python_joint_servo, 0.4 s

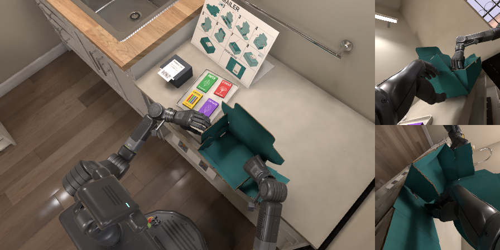R joints 47 26 -35 94 65 -70 -65, 560 -85 821, 46 6 -88, -4 100 5, 0, tips 17 39 124, 22 52 125, 4 50 125, -13 51 121, -27 55 109. L joints 19 18 9 91 106 -72 -73, 506 173 862, 37 -76 -53, -23 48 -85, 54, tips 15 -12 125, 21 -81 126, 4 -82 125, -12 -82 122, -28 -84 109. Torso joints 228. Base. Camera 177 -246 1979, 24 39 -89, 75 -66 -9
right.servo_j([0.823, 0.452, -0.605, 1.634, 1.132, -1.228, -1.130])
right.gripper.move(0.000)
right.move_thumb(0.017, 0.039, 0.124)
right.move_index(0.022, 0.052, 0.125)
right.move_middle(0.004, 0.050, 0.125)
right.move_ring(-0.013, 0.051, 0.121)
right.move_little(-0.027, 0.055, 0.109)
left.servo_j([0.339, 0.321, 0.152, 1.592, 1.847, -1.248, -1.280])
left.gripper.move(0.054)
left.move_thumb(0.015, -0.012, 0.125)
left.move_index(0.021, -0.081, 0.126)
left.move_middle(0.004, -0.082, 0.125)
left.move_ring(-0.012, -0.082, 0.122)
left.move_little(-0.028, -0.084, 0.109)
torso.move(0.228)
base.move(0.000, 0.000, 0.000)

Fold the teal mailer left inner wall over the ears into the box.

right.servo_j([0.822, 0.451, -0.606, 1.627, 1.134, -1.226, -1.135])
right.move_thumb(0.020, 0.057, 0.117)
right.move_index(0.020, 0.043, 0.121)
right.move_middle(0.004, 0.045, 0.123)
right.move_ring(-0.012, 0.050, 0.121)
right.move_little(-0.027, 0.056, 0.109)
left.servo_j([0.509, 0.363, -0.005, 1.535, 1.758, -1.309, -1.169])
left.gripper.move(0.055)
left.move_index(0.022, -0.082, 0.126)
